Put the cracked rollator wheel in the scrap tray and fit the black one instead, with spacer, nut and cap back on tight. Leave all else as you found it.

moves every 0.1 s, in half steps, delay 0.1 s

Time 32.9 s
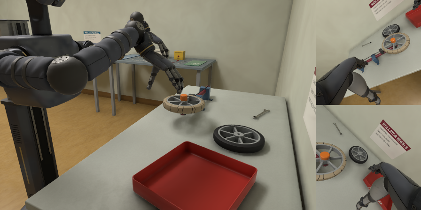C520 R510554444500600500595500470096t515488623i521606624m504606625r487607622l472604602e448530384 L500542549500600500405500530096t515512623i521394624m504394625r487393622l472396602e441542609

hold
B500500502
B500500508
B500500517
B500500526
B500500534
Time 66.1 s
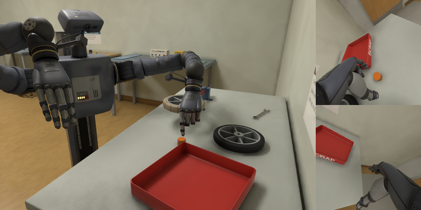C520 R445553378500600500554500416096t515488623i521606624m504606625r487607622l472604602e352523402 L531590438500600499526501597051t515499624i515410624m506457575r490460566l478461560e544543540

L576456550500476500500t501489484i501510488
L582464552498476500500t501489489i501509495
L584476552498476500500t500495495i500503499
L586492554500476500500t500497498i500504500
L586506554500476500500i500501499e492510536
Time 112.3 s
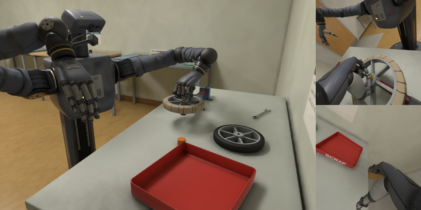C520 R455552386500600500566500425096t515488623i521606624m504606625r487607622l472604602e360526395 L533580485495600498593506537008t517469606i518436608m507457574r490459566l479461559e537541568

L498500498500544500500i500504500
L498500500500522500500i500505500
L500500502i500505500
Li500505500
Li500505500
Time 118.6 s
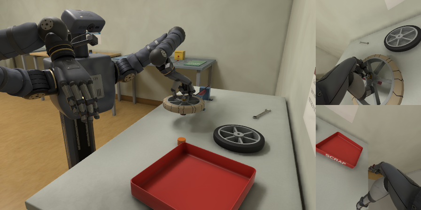C520 R455552386500600500566500425096t515488623i521606624m504606625r487607622l472604602e360526395 L533580486505600500400505498009t517470607i518436608m506456574r490460566l478461559e531520564

L502502502500604500500
L502502502500600500500
L500500500500596500500
L500500500500592500500
L502500500498590500500
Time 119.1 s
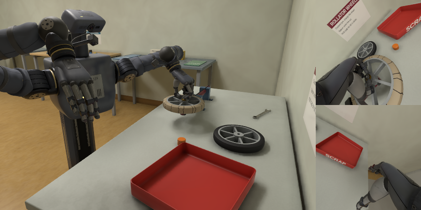C520 R455552386500600500566500425096t515488623i521606624m504606625r487607622l472604602e360526396 L533580486503600497434505575009t517470607i518436608m506456574r490460566l478461559e531543585

L502500500498588500500
L502500498500588500500
L502500498500588500500
L502500498500590500500
L500500498500594500500
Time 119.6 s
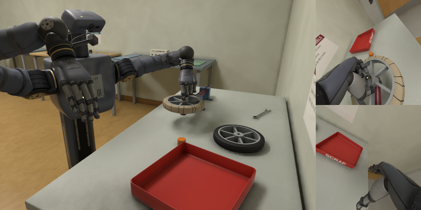C520 R455552386500600500566500425096t515488623i521606624m504606625r487607622l472604602e360526396 L533580485499600495512505599009t517470607i518436608m506456574r490460566l478461559e530549588

L500502498500600500500
L500500498500604500500
L500500498500602500500
L500500498500594500500
L500500498500574500500
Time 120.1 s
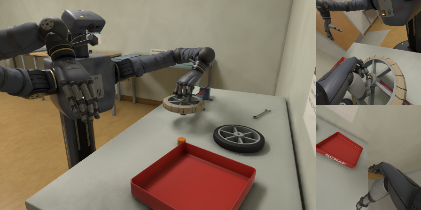C520 R455552386500600500566500425096t515488623i521606624m504606625r487607622l472604602e360526396 L533580485495600497587505548009t517470607i518436608m506456574r490460566l478461559e537542569

L498500498500550500500t500497500i500503500e508486450
L498500500500526500500t500495500i500505500
Li500505500
Lt500501500i500505500
Lt500502499i500505500
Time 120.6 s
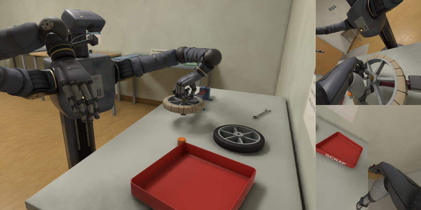C520 R455552386500600500566500425096t515488623i521606624m504606625r487607622l472604602e360526396 L533580485494600499599506509004t517468607i518440608m506456574r490460566l478461559e540539558

Li501506499
L500500500t500499499i500501499
Lt501496498i501502498m500500499r500500499
Lt501493498i501504497m500500497r500500497l501500497
Lt501494498i501505497
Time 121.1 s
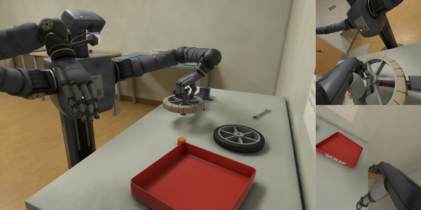C520 R455552386500600500566500425096t515488623i521606624m504606625r487607622l472604602e360526395 L533580485494600499599506510003t518468606i519443608m506456574r490460566l478461559e540539558

Lt501494498i501507497m500500497r500500497
Lm500500497r500500497l501499498
Lm500500497r500500497l501499498
Li501507496m500500497r500500497l500500498
Lm500500497r500500497l500500498
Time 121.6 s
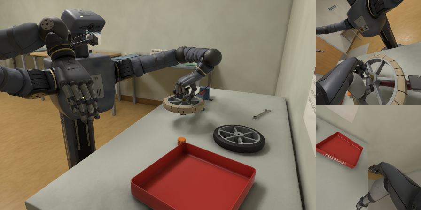C520 R455552386500600500566500425096t515488623i521606624m504606625r487607622l472604602e360526395 L533579485494600499599506510002t518467606i519443608m506456569r491460561l479460555e540539558

hold
L500500500500488500500m500500497r500499498l500499498
L500500502500472500500
L500500502500446500500
L502500502500422500500m500499498r499499499l500499499
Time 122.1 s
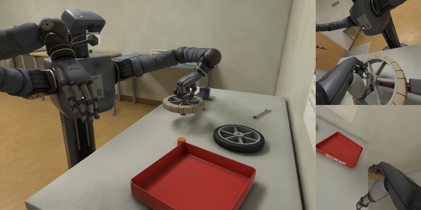C520 R455553386500600500566500425096t515488623i521606624m504606625r487607622l472604602e360526395 L533579485495600499598506520002t518467607i518443608m506456565r491460558l479459552e539540561

L502500504500406500500e474518589
L500500504500398500500
L500500504500398500500r500499499
L498500504500400500500
L498500504498404500500
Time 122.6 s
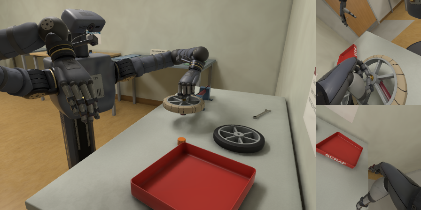C520 R455553386500600500566500425096t515488623i521606624m504606625r487607622l472604602e360526395 L534579485497600496549505587002t517466606i518443608m506455563r490459557l478458551e533546582

L498500504498408500500
L496500502500408500500
L496498502500408498500
L496498502500406498500e509470480
L496500500500404500500
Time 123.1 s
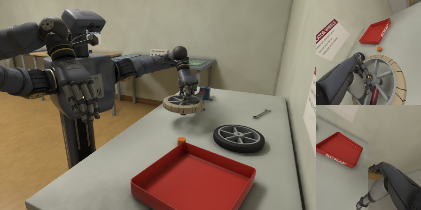C520 R455552386500600500566500425096t515488623i521606624m504606625r487607622l472604602e360526395 L534580486501600496463504593002t517466606i518443608m506455563r490458556l478458551e529550589

L496498500500400498500
L494498500500398498500e524420409
L494498500500396498500
L494498500502394498500e512420382
L494500498502394500500e500424382
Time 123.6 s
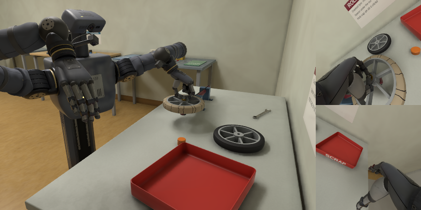C520 R455552386500600500566500425096t515488623i521606624m504606625r487607622l472604602e361526395 L534580486504600498403504524002t517466606i518443608m506455563r490458556l478458551e535533570

L494500498502394500500e481420389
L494498498502394498500e471424399
L494498498502398498500e468438412
L496498496502406500500t501497499r500499499e471456429
L496498496502428500500e474468449
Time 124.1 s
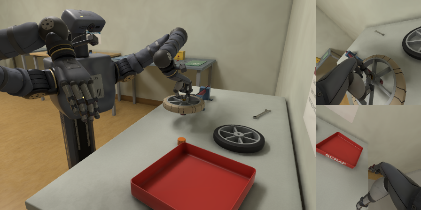C520 R455552386500600500566500425096t515488623i521606624m504606625r487607622l472604602e361526396 L533580487504600503427505432002t517466606i518443608m506455563r490458556l478458551e530514543

L496498496502452500500i501506496r500499500
L498498498500476500500t500499500i500503499r500500501
L498498498500492500500t500501500i500499500r500501500
Lt500502500i500498500
L498500498t500504501i500497499
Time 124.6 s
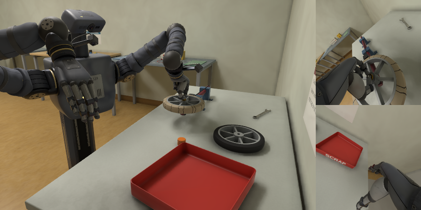C520 R455552386500600500566500425096t515488623i521606624m504606625r487607622l472604602e360526396 L533579486502600505459505409003t518466606i518442609m506455563r490458556l478458551e527510536

Lt500504500i500497499
Lt500501500
Lt500500499
Li499498500m500501503r500501502l500501502
Lm500501507r500501506l500501503
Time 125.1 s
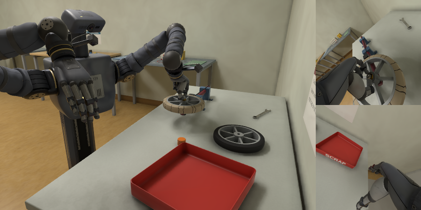C520 R455552386500600500566500425096t515488623i521606624m504606625r487607622l472604602e360526396 L533579486502600505459505409008t518470606i518437608m506456563r490459556l478459551e527510535

Lt500500501i500499500m500502507r500501505l501503504
Lm500500506l501501505
Lm500500505r500500502l500500503
L500500500500502500500r500500502l500500503
L500500500500514500500
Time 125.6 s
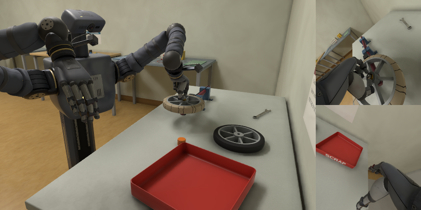C520 R455552386500600500566500425096t515488623i521606624m504606625r487607622l472604602e360526396 L533579486502600505458505409008t518470607i518436608m506457573r490460563l478460557e527510535

L500500500500530500500r500500502l500500502
L500500500500556500500r500500502e499494528
L500500502500580500500l500500501
L498500502500594500500r500500502
L500500500498600500500e510520587
